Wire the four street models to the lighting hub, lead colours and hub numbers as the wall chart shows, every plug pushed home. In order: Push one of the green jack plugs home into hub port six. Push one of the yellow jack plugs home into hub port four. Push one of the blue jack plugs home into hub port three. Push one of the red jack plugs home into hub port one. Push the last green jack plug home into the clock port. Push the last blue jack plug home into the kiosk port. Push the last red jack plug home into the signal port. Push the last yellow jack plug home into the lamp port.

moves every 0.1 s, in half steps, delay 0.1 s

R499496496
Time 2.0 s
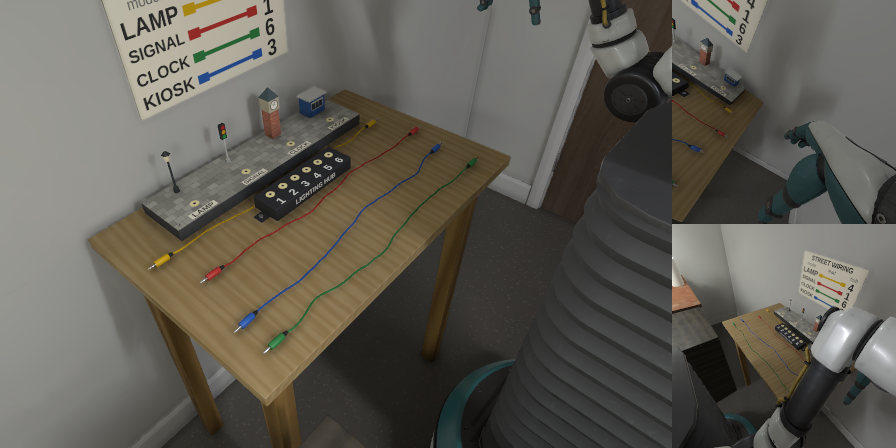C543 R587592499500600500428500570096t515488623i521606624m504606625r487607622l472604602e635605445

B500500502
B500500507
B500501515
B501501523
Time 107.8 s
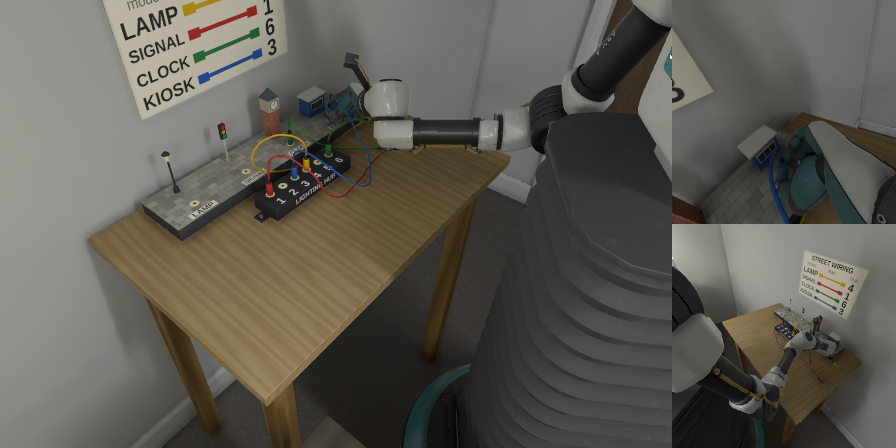C543 R495648500426564522528500596001t518535606i519557607m506545562r490544556l478542551e598617436

R501506498t504528479i506476480
hold
hold
hold
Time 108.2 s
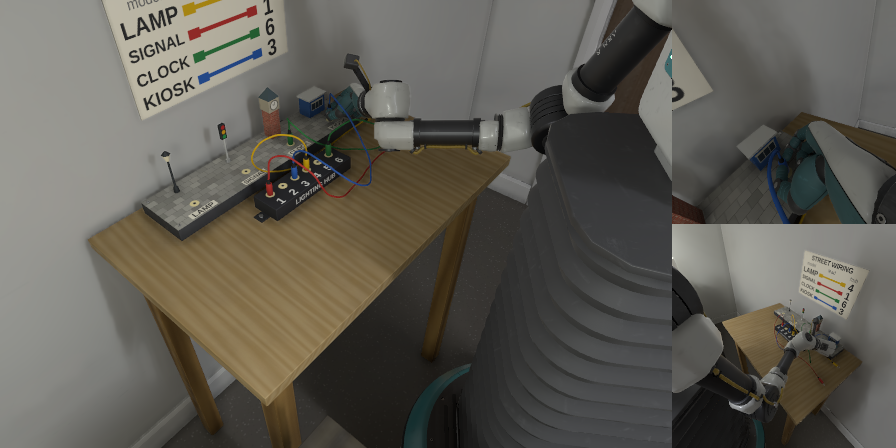C543 R496648500426563522528500596001t519535607i519557607m506545562r490544556l478542551e598617436

R501502498t501517489i503485491
R501500498498502499500t500502499i500498499
R501494498495504488500t500498500i500502500
R498488499491506476500t500496500i500503500
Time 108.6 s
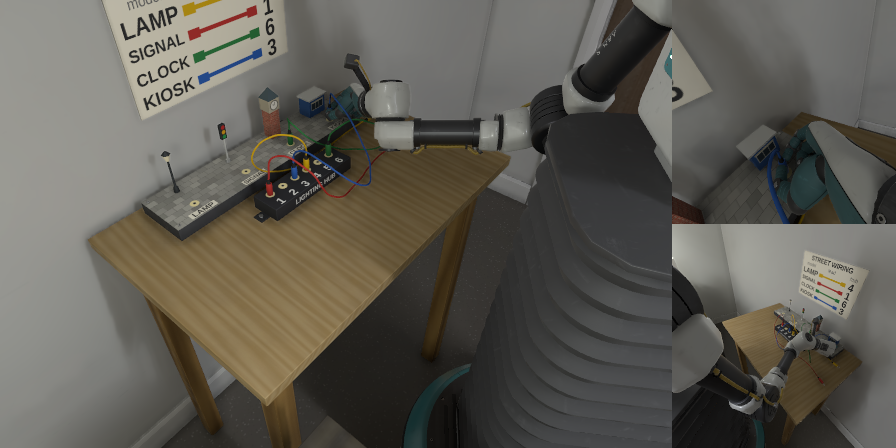C543 R496648500426564522528500596001t519535607i519557607m506545562r490544556l478542551e598617436

R497484498488508470500i500503500
R495484497487508467500
R498488496486508464500t499500500m500499503r500499502l500499501
R498488499486508464500i500501501m500499507r500498506l500500503
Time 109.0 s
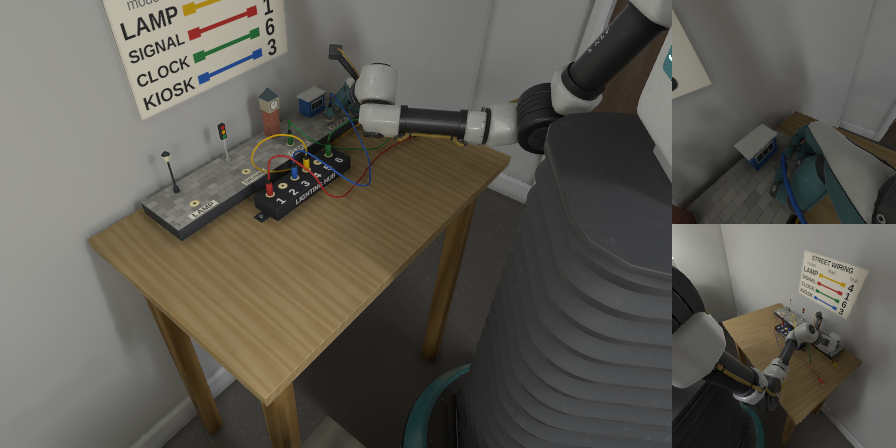C543 R496647500440578520533501594006t519531607i519560607m506545562r490544556l478542551e591615436

R498488499486510464500m500499508r500499504l500499503
R498488499486510464500i499501500m500500506r500497504l501497504
R498488499486508464500m500500505r500498503l501498505
R498488499486508464500t499501500m500500502r500498503l500500503
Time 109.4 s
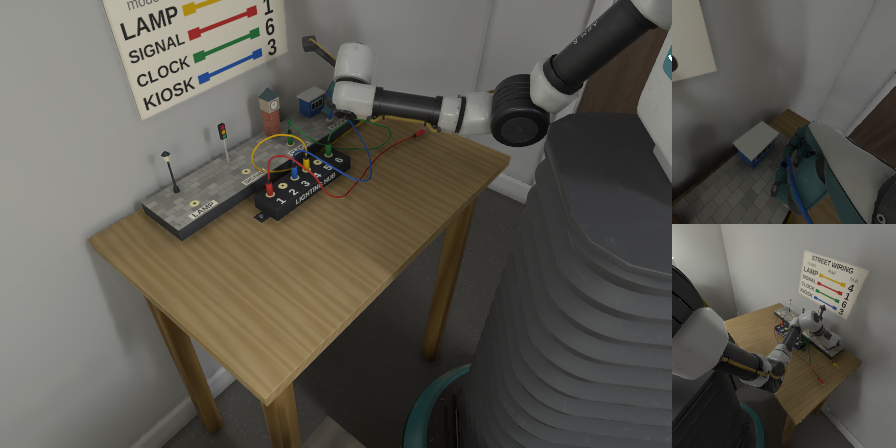C543 R496646500465593514540501592006t518532607i518561608m506543571r490541562l479539555e575609436

R499488497487508467500m500500502l500500503
R499486497488508470500r500500502
R501490498492504482500
R501492498m500500501
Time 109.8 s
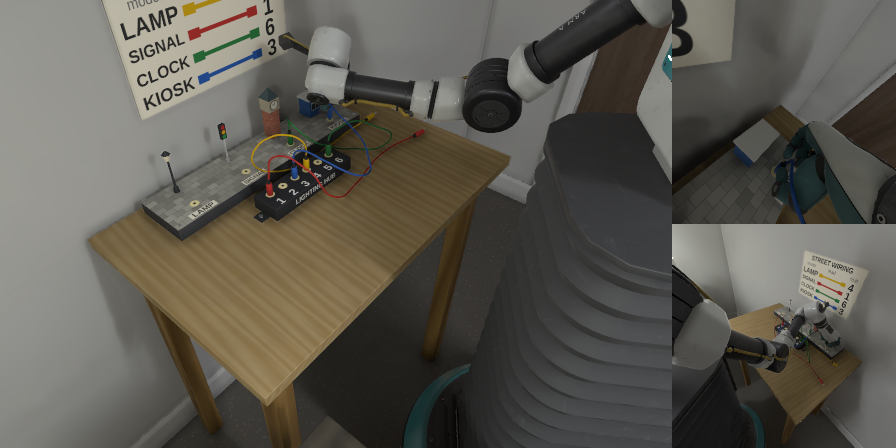C543 R497645499484598507544500590005t517532607i518562607m506543573r490539565l479539559e566603437

Rr500501501
hold
hold
hold
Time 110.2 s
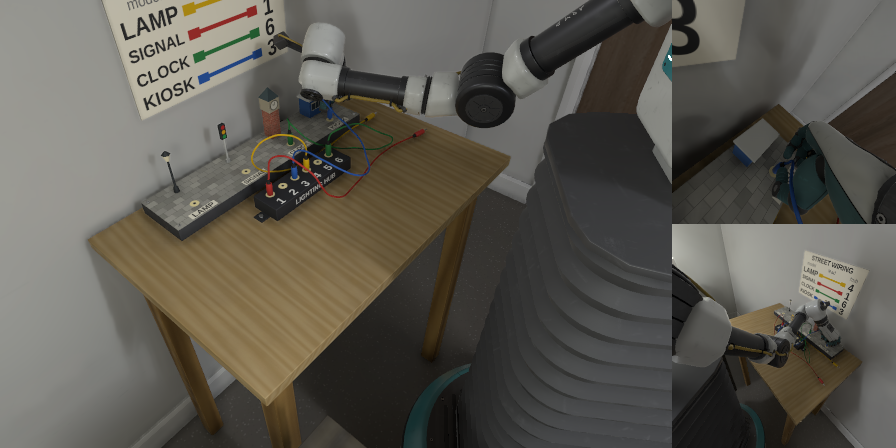C543 R497645499487599506544500590005t517533607i518562607m506543574r490540566l479539559e564602437

R502498501t500504499i500495500
R503498502
hold
Rt500502500i501495500
Rt500497500i501495500
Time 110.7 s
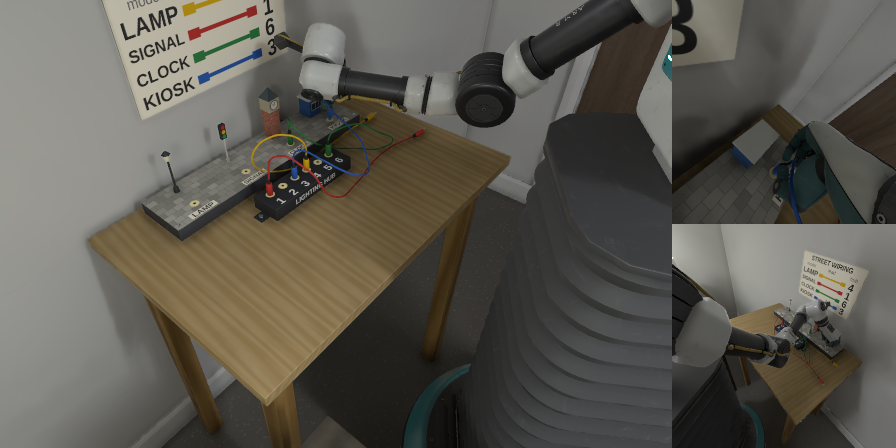C543 R497645500487599506544500590000t518536606i518558608m506543574r490540566l479539559e564602437

Ri501495500
Rt500499500i500499500
Rt501511495i501492494m500500498r500500498l500500499
R501500494t502516492i502488491m500500497r500500497l501500497
